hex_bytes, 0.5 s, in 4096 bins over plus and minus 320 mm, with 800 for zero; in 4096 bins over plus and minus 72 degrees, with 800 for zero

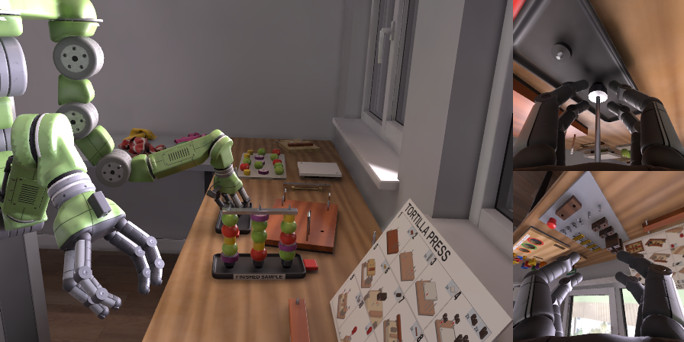R -168 340 530, 55 74 -38, 58 0 82, 53, tips 18 -35 146, 18 34 146, -18 34 146, -18 -34 146. L -59 551 1357, 20 94 27, -79 -1 61, 28, tips 18 22 147, 18 -22 147, -18 -22 147, -18 22 147. Base. Camera 585, 1 29 96, 100 -2 0

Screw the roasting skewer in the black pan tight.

80080080080080080093A8008008008008008008008008008008008008017FC80880F8027F5E937FE7C180580083980080084B8018007C7800800800800
